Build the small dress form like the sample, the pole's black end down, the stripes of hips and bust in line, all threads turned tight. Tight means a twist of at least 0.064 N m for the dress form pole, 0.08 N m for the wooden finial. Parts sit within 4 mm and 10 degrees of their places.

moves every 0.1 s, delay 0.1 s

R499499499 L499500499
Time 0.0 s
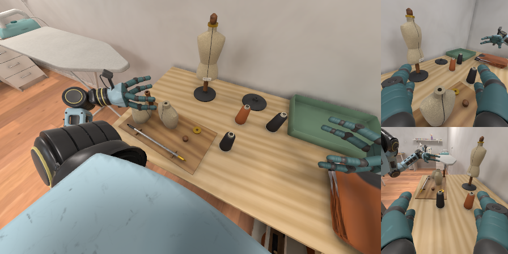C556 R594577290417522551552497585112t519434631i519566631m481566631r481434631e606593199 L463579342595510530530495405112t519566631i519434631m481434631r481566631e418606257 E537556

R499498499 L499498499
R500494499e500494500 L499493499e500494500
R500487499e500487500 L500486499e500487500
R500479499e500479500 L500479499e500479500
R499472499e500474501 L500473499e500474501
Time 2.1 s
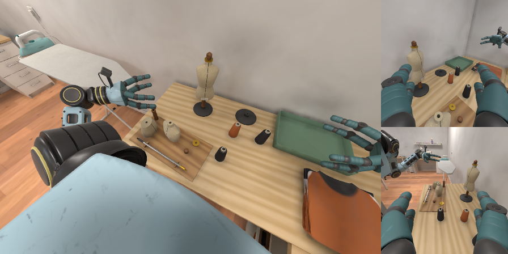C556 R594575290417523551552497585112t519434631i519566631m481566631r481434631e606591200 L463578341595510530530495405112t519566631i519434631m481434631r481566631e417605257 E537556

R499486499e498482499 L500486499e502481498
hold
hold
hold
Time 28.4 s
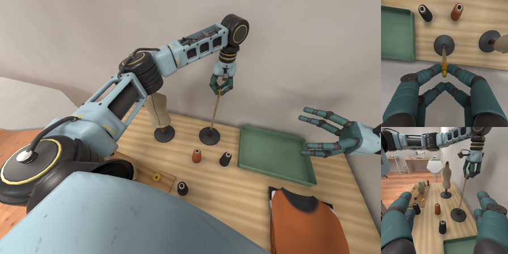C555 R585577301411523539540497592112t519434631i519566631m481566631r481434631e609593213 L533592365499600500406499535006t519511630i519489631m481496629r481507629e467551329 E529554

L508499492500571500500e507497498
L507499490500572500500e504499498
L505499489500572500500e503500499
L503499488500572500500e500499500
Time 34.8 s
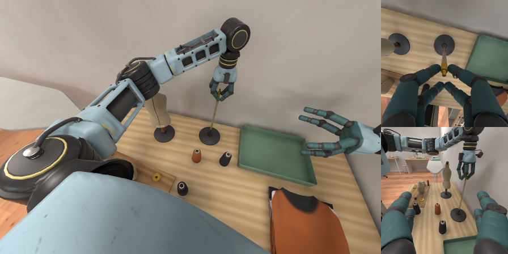C555 R585577301411522539540497592112t519434631i519566631m481566631r481434631e608593213 L531591356500600500600500496011t519513631i519486632m481493631r481507632e462557330 E529554

Lt500484493i500524488m500520488r500480488
Lt500484492i500525487m500521487r500479487
L498499499500506500500
L496499500500517500500
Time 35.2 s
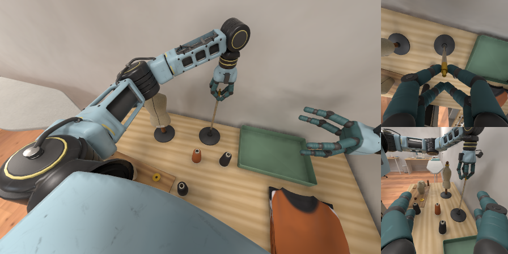C555 R585577301411522539540497592112t519434631i519566631m481566631r481434631e608593213 L531592356500600500600500495006t519510630i519488631m481495630r481505630e462557330 E529554

L493499500500533499500m500520488
L491499502500550499500e493494502
L490499504500563499500
L490499506501570500500
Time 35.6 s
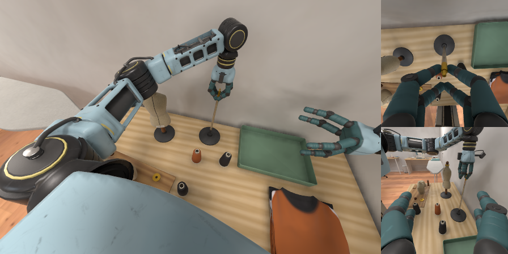C555 R585577301411522539540497592112t519434631i519566631m481566631r481434631e609593213 L529592356500600500587499451006t519510630i519488631m481495630r481505630e460557330 E529554

L491499508501572500500
L493499509500573500500
L495499510500574500500
L497499511500574500500
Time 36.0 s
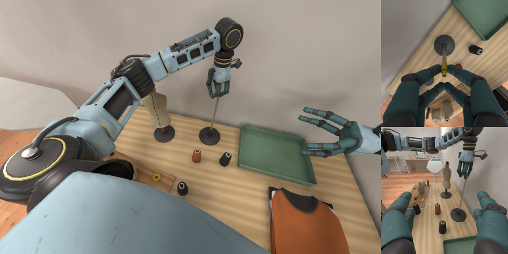C555 R585577301411522539540497592112t519434631i519566631m481566631r481434631e609593213 L527592359500600500526500403006t519511630i519489631m481495630r481505630e458556330 E529554

L500499511500574500500e507491500
L503499511500574500500
L505499510500574500500
L507499508500574499500
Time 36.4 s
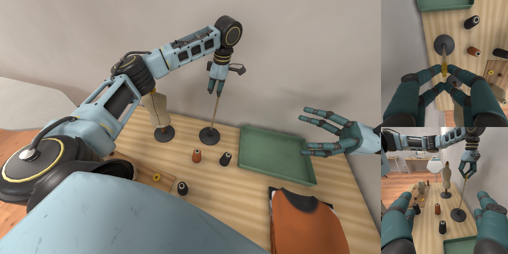C555 R585577301411523539540497592112t519434631i519566631m481566631r481434631e609593213 L528592363500600499447499415006t519511630i519489631m481495630r481505630e460553330 E529554

L508499506500574499500
L510499504500574500500
L511499502500574500500e516493497
L511499499500574500500e515493497
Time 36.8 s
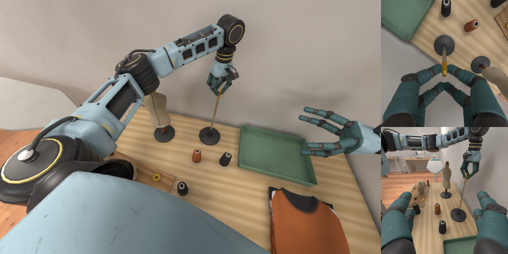C555 R585577301411523539540497592112t519434631i519566631m481566631r481434631e609593213 L531592365500600499402499480006t519511630i519489631m481495630r481505630e465552329 E529554

L511499497500574500500e513494496
L510499495500573500500e513497497
L509499493500573500500e509498498
Re501499502 L508499491500573500500e507497498
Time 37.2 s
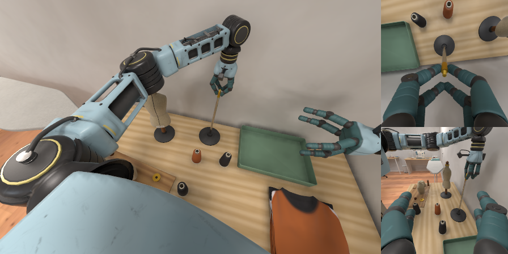C555 R585577301411522539540497592112t519434631i519566631m481566631r481434631e608593213 L534592364499600500418500557006t519511630i519489631m481495630r481505630e468551329 E529554

L506499489500574500500
L504499488500574500500
L501499487500574500500
L499499487500574500500
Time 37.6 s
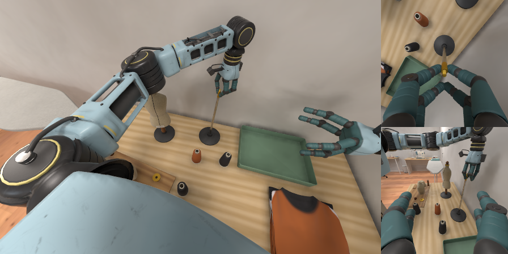C555 R585577301411522539540497592112t519434631i519566631m481566631r481434631e609593213 L536592361499600500485500599006t519511630i519489631m481495630r481505630e468550329 E529554

L496499487500574500500e492500502
L494499488500574500500e491500502
L493499489500567500500e491499503
L493499492500557500500e492500502
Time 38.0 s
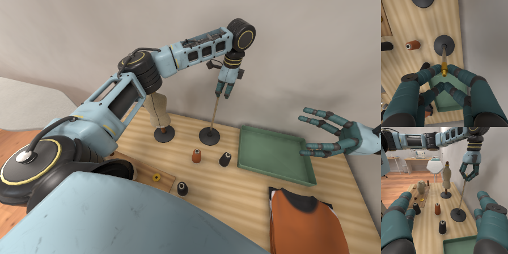C555 R585578301411522539540497592112t519434631i519566631m481566631r481434631e609593213 L535592358500600501553499585006t519511630i519489631m481495630r481505630e465551329 E529554

L494499495500540500500e495500501
L496499497500523500500e498500501
Le500500500
hold
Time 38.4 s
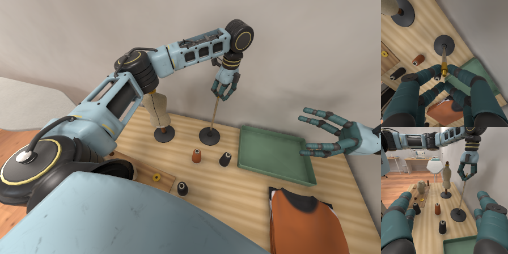C555 R585577301411522539540497592112t519434631i519566631m481566631r481434631e609593213 L534592357500600501584500554006t519511630i519489631m481495630r481505630e463551330 E529554

L498499499500501500500
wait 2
Lt500488495i500519491m500516492r500484492
L499499499500498500500t500496499i500507498m500505498r500495498
L500499500500488500500t500501500i500499500m500499500r500501500
L502499501500476500500t500503500i500497500m500497500r500503500
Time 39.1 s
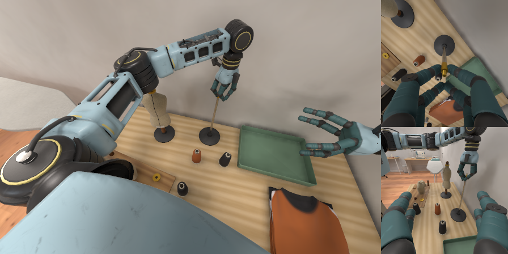C555 R585577301411522539540497592112t519434631i519566631m481566631r481434631e609593213 L534592357500600501584500554007t519511631i519488632m481494630r481506630e463551330 E529554

L504500504500458500500t500505499i500495499m500495499r500505499
L505500507500443500500t500507500i500493499m500491500r500510500
Re501500502 L504500509500433500500t500505501i500496500m500491501e512498497
L503499510500429500500t500501500r500507501e512496497
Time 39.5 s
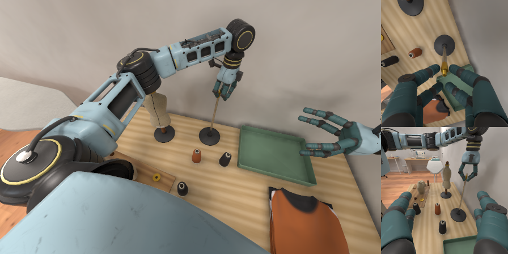C555 R585578301411522539540497592112t519434631i519566631m481566631r481434631e609593213 L536592358500600500551500586019t519518631i519482631m481487630r481513630e466551329 E529554

L500499510501427500500
L498499511501427500500t500499500
L495499510501426500500m500499500
L493499510500426499500
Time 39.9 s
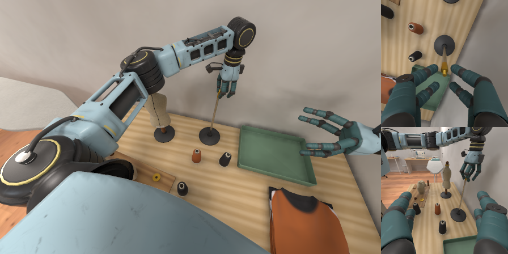C555 R585577301411522539540497592112t519434631i519566631m481566631r481434631e609593213 L536592361499600500484500599020t519518631i519481631m481483631r481517631e468550329 E529554

L491500508500426500500
L489500507500427500500e496501501
L488500505500427500500e494500502
L487499503501427500500
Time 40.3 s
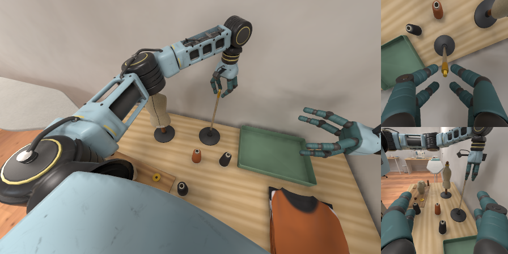C555 R585577301411522539540497592112t519434631i519566631m481566631r481434631e609593213 L534592364499600500417500556020t519518631i519481631m481482631r481517631e468551329 E529554

L487499500500426500500
L487499498500426500500
L488499495500426500500
L488500493500426500500e487504502
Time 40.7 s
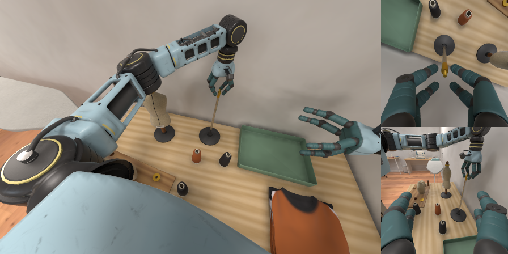C555 R585577301411522539540497592112t519434631i519566631m481566631r481434631e609593213 L530592365500600500405499469020t519518631i519481631m481482631r481517631e463552330 E529554

L489500491500426500500
L491500490500426500500
L494499489500427500500
L496499488500427500500
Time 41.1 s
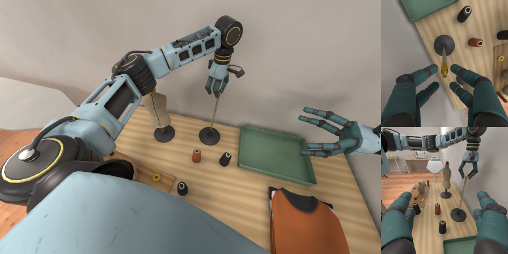C555 R585577301411522539540497592112t519434631i519566631m481566631r481434631e609593213 L528592363500600500448500415020t519518631i519481631m481482631r481517631e460554330 E529554

L498499487500427500500e496505500
L501500487500426500500e499503500
L503499488500426500500
L505499489500426500500
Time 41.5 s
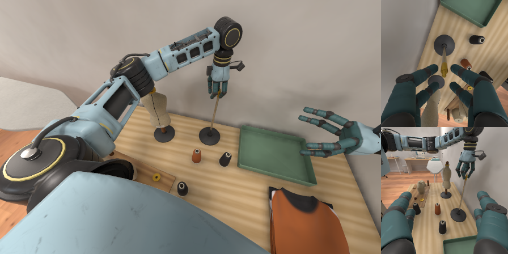C555 R585577301411522539540497592112t519434631i519566631m481566631r481434631e609593213 L527592359500600500535500406020t519518631i519481631m481482631r481517631e458555330 E529554

L507499491500426500500
L508500492500428500500
L508500494500438500500
L506500497500450500500e508501498
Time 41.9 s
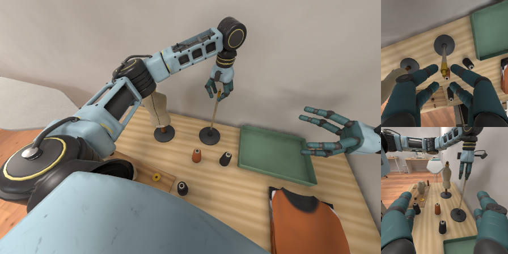C555 R585577301411522539540497592112t519434631i519566631m481566631r481434631e609593213 L529591356500600500588500452020t519518631i519481631m481482631r481517631e460556330 E529554

L504500498500468500500
hold
L499500499
hold
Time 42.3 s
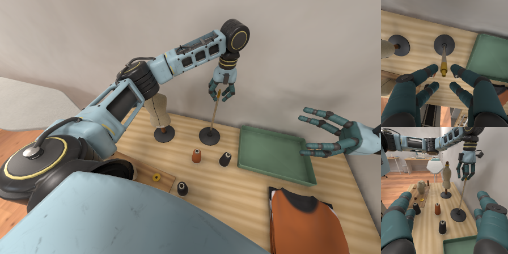C555 R585577301411522539540497592112t519434631i519566631m481566631r481434631e609593213 L531592356500600500600500495020t519518631i519481631m481482631r481517631e462558330 E529554

hold
hold
Lt500495500i500505500m500505500r500495500
hold
Lt500495500i500506500m500505500r500495500
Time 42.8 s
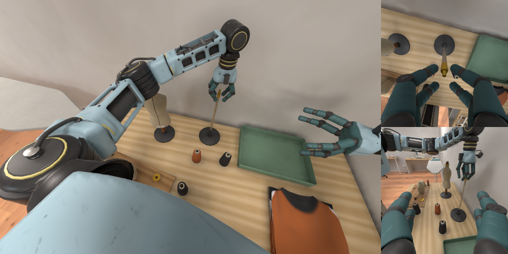C555 R585577301411522539540497592112t519434631i519566631m481566631r481434631e609593213 L531592356500600500600500495018t519517631i519482631m481483631r481517631e462558330 E529554

Lt500495500i500506500m500505500r500495500
Lt500495500i500506500m500505500r500495500
Lt499500500i500500499m500505500r500495500
Lt500500499i500500499m500505500r500495500
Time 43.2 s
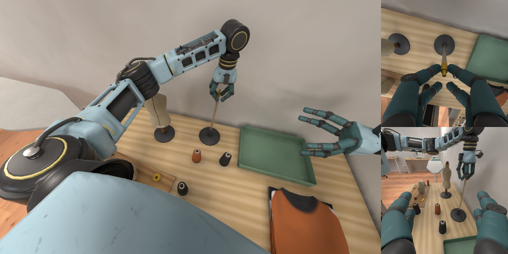C555 R585577301411522539540497592112t519434631i519566631m481566631r481434631e609593213 L531592356500600500600500495009t519512632i519487632m481490631r481510631e462557330 E529554

Lm500505500r500495500
Lt500494498i500508498m500504498r500496498
Lt500488496i500517493m500512493r500488493
Lt500484493i500524488m500520488r500480488
Lt500483492i500525486m500521487r500479487
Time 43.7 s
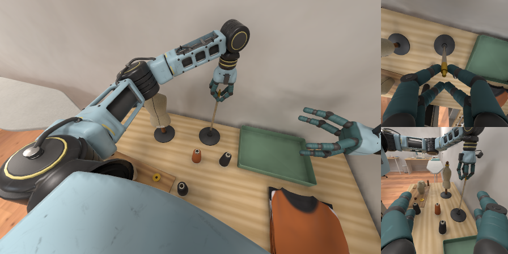C555 R585577301411522539540497592112t519434631i519566631m481566631r481434631e609593213 L531592356500600500600500495007t519511631i519488631m481494630r481506630e462558330 E529554

L498499499501506500500i500525487m500520488
L496499499501517499500
L493499500500533499500r500480488
L491499502500550500500
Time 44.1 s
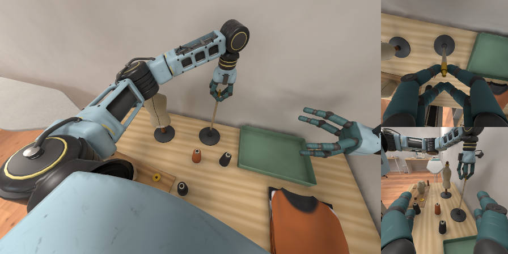C555 R585577301411522539540497592112t519434631i519566631m481566631r481434631e609593212 L531592356500600500599500486006t519510631i519488631m481495630r481505630e461558330 E529554

L489499504500563500500
L490499506500570500500e495493502
L491499508500572500500
L493499510500573500500
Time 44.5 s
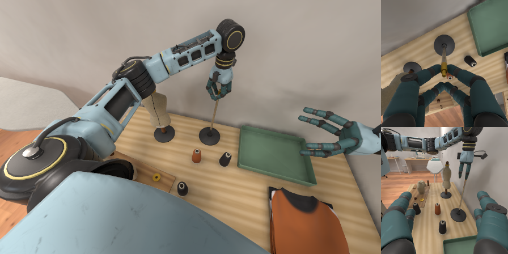C555 R585577301411522539540497592112t519434631i519566631m481566631r481434631e609593213 L528592358500600500561500421006t519510631i519488631m481495630r481505630e458556330 E529554

L495499511500574500500
L497499511500574500500
L500499511500574500500
L502499511500574500500e509492499
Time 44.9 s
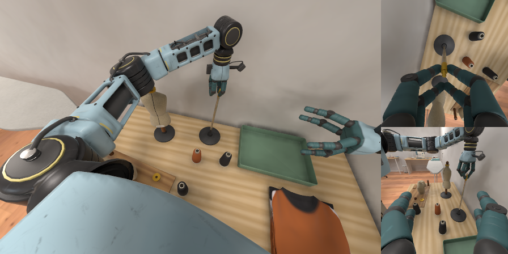C555 R585576301411523539540497592112t519434631i519566631m481566631r481434631e609593213 L527592361500600499485499401006t519510631i519488631m481495630r481505630e459554330 E529554

L505499510500574499500e512492499
L507499508500574499500e511492498
L509499507500574499500e515492498
L510499504500574500500
